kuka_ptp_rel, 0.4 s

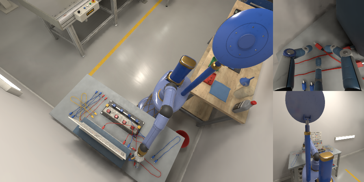R joints -9 51 -5 81 22 17 141, 740 81 52, 53 10 -84, -75 -41 -52, 40, tips 0 -28 146, 24 14 146, -24 14 146. Torso joints 559. Base. Camera 660 -78 1315, -35 -15 -92, -54 84 7

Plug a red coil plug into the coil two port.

PTP_REL {A1 -0.17, A2 1.08, A3 -0.21, A4 -1.52, A5 0.12, A6 0.44, A7 0.12}
GRIP(35.4)
SET_thumb({thumb_x 0.0, thumb_y 3.2, thumb_z 0.0})
SET_index({index_x -3.0, index_y -1.3, index_z 0.2})
SET_middle({middle_x 2.9, middle_y -1.1, middle_z 0.0})
